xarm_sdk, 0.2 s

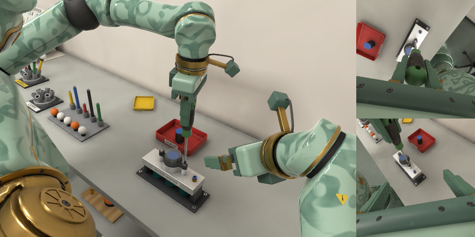R 431 -260 269, 25 71 -66, 94 -33 0, 110. L 443 -105 273, 0 0 -100, -88 -47 0, 32. Base. Camera 80 -455 614, 57 60 -57, 75 -66 5
right.set_servo_cartesian([430.9, -259.7, 268.7, -179.8, -48.7, 70.4])
right.set_gripper_position(848)
left.set_servo_cartesian([442.7, -104.9, 273.1, -179.9, 0.0, -61.7])
left.set_gripper_position(244)
base.move(0.0, 0.0, 0.0)

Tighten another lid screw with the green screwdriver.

right.set_servo_cartesian([431.2, -259.9, 268.9, -179.8, -48.7, 70.4])
right.set_gripper_position(850)
left.set_servo_cartesian([444.4, -104.3, 269.6, -180.0, 0.1, -87.7])
left.set_gripper_position(167)
